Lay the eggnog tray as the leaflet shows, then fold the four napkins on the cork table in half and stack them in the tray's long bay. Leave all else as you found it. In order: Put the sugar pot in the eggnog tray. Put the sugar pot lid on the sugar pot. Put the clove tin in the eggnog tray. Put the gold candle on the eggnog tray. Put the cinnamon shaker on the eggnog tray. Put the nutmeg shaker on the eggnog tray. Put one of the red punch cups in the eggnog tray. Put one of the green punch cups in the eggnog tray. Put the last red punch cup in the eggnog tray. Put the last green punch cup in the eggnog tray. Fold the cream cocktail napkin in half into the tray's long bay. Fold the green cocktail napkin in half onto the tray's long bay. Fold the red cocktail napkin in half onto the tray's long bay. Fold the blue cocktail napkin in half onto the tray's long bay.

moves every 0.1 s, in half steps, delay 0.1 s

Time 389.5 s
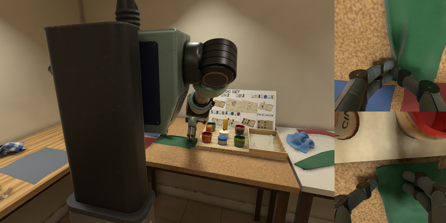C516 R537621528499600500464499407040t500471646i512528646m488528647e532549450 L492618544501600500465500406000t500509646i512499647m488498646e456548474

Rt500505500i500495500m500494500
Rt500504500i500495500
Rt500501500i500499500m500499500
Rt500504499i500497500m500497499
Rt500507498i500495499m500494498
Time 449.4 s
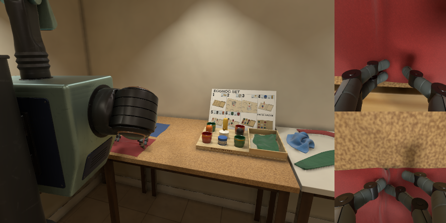C516 R464622512498600500465499406010t500485643i512526645m488497644e471563432 L418621529501600501466501406021t500529646i512491647m488490647e392568453

Rt500502500 Lt500493499m500505500
Rt500503500i500494500m500497499 Lt500493499m500506500
Ri500494499 Lt500494500m500506500
Lt500495500
Rt500503499i500494499 Lt500495500m500501499
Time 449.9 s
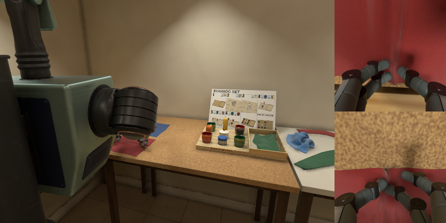C516 R465621512498600499465499406008t500486643i512525646m488496645e471563432 L418621530501600502466502406010t500520645i512491647m488496647e392569453

Rt500503499i500495499 Lt500495500
Lt500495500
Rt500503499 Lt500495500
Ri500497500 Lt500495500
Lt500494500
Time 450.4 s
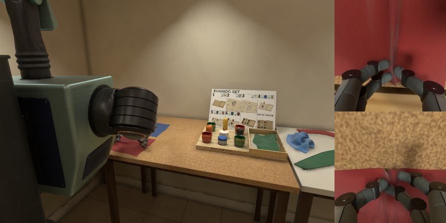C516 R465622512498600500465499406004t500487643i512520645m488496645e471563432 L418621529501600502466502406003t500514646i512491647m488497646e392569453

hold
Rt500504499 Lt500493499
Lt500492499
hold
Lt500493499
Lt500492499
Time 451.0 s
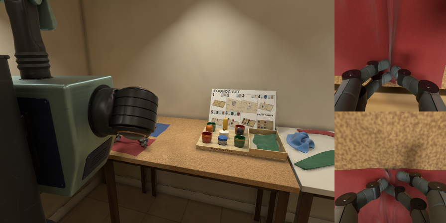C516 R465622512498600500465500406003t500488643i512519645m488497645e471563432 L418621529501600501466502406000t500509647i512491647m488496647e392569453

Ri500499500 Lt500495499
Lt500493497i500503499m500504499
Lt500490495i500507498m500507497
Lt500488494i500508497m500509496
hold
hold
hold
hold
hold
hold
hold
hold
L500506500
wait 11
L500504500
R500498498 L500502500
L500498500
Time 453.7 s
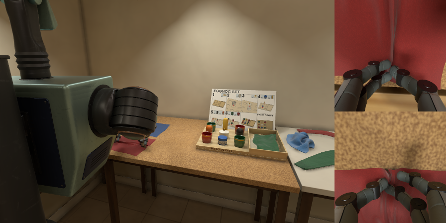C516 R465622512498600500465499406003t500488643i512519645m488497645e471563432 L418621529501600501466502406000t500507646i512493646m488496647e392569453

Ri500499500 L500496498
hold
Rt500503499i500499500
hold
hold
hold
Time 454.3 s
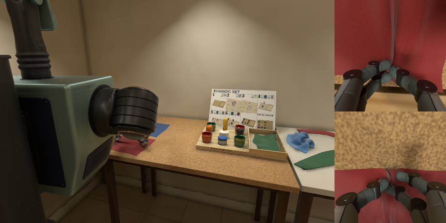C516 R465621512498600500465499406001t500489643i512517645m488497645e471563432 L418621529501600501466502406000t500507646i512493646m488496647e392569453

hold
R499496496t500501500i500501500m500500499 L499496498t500492496i500503499m500505498
R499494496t500491502i500507501m500515502 Lt500507499i500491500m500491500
R501494496t500480502i500514501m500528502 L499494498t500522500i500478501m500476501
R501492496t500477502i500515501m500532501 Lt500527500m500471500
Rm500527500 L501494496t500522500i500480500
R501496496502500499500m500523499 L501496496500500502500
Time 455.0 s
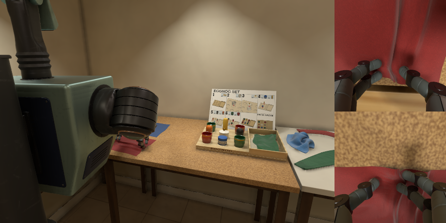C516 R465620512498600500465499406039t500470646i512530646m488522647e471563432 L418620529501600501466502406036t500528646i512475647m488475647e392569453

Rm500518499 L501498496498500501500
Rm500508500 Li500497500
Rm500499500
Rm500495501 L499498496498500501500
Rm500495501
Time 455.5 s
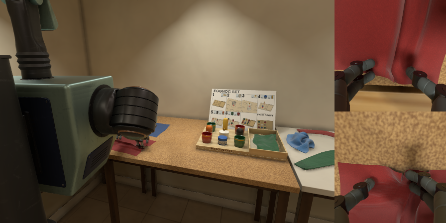C516 R465620512499600501465500406054t500465646i512533646m488538646e471564432 L418620529501600500466500406051t500535646i512467647m488466647e392568453

hold
Rm500498500 L501498496498500501500
hold
hold
hold
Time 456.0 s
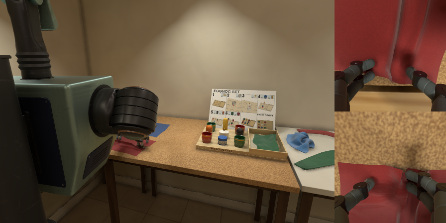C516 R465620512499600501465500406052t500465646i512533646m488534647e471564432 L418620529499600498466498406051t500535646i512467647m488466647e393566454

L499496496498500501500
hold
hold
L499498496498500501500
hold
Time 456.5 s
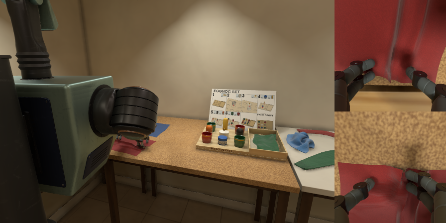C516 R465620512499600501465500406052t500465646i512533646m488534647e471564432 L418620529499600496466496406051t500535646i512467647m488466647e393564455

hold
hold
R500498498498500501500
R500498498496500501500
R501496496494502500500
